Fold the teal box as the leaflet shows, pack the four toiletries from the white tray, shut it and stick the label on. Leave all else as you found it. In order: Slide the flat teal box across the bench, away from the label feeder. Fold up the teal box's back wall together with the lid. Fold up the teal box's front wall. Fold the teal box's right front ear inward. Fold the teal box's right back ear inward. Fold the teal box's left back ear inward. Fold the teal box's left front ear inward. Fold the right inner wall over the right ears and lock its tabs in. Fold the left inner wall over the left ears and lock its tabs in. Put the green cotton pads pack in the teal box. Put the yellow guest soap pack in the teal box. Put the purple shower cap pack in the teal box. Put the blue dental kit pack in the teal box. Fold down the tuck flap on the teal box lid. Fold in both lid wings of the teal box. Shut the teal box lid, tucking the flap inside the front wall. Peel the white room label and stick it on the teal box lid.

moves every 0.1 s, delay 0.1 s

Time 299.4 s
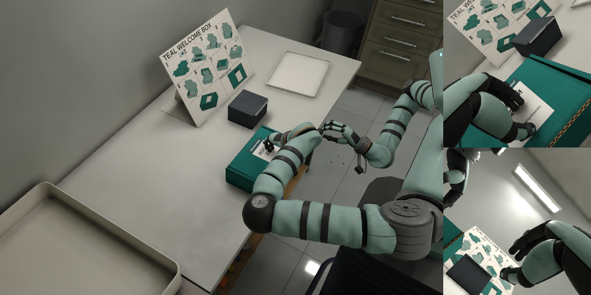C547 R585730487417532545472405515024t512521605i518558605m504558605e669710519 L540728463505599514574505432033t513484605i518438605m504438606e519686375

L489470485496500496500t500502500m500498499
L483471479494500494500t500499500
L478473476493500492500m500501499
L475474474493500492500
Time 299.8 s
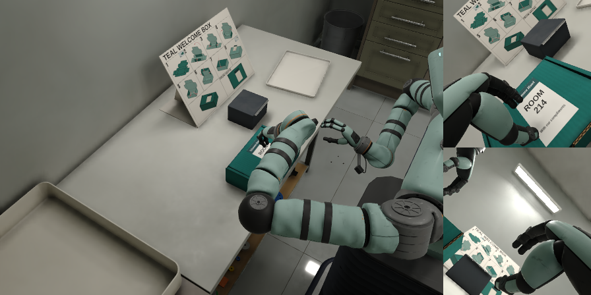C547 R585730487417532545472405515048t512509605i518570605m504570605e669710519 L534716456512599507574496432041t513488605i518435605m504434605e517676369

L475474474493500492500
L475474474492500492500
L478476476493500493500
L487484485496500496500
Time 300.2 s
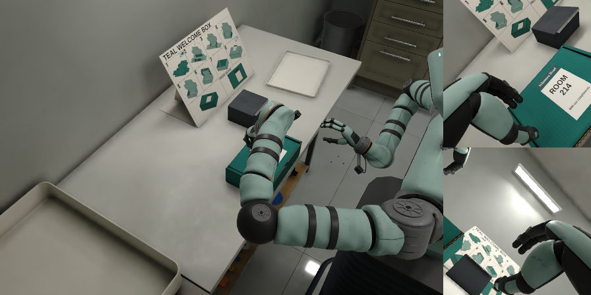C547 R585730487417532545472405515049t512509605i518570605m504570605e669710519 L524705444524597497572479434040t513487605i518435605m504434605e516667358

hold
L500499499499500500500
hold
L501499500
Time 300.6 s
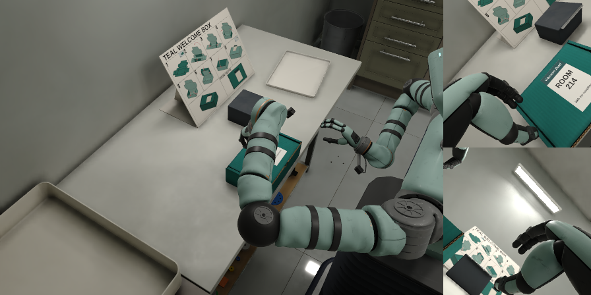C547 R585730487417532545472405515049t512509605i518570605m504570605e669710519 L521703442527596494571476434040t513487605i518435605m504434605e516665355

hold
hold
hold
hold
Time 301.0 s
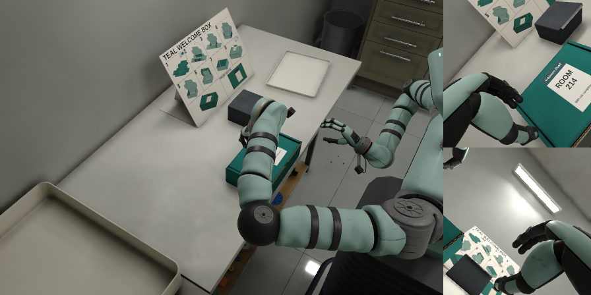C547 R585730486417532545472405515049t512509605i518570605m504570605e669710519 L521703442527596494572476434040t513487605i518435605m504434605e516665355

hold
hold
hold
hold
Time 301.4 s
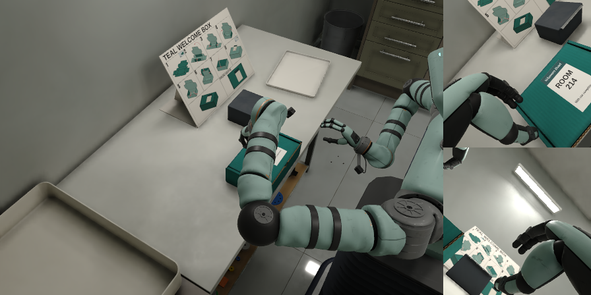C547 R585730487417532545472405515049t512509605i518570605m504570605e669710519 L521703442527596494572476434040t513487605i518435605m504434605e516665355

done
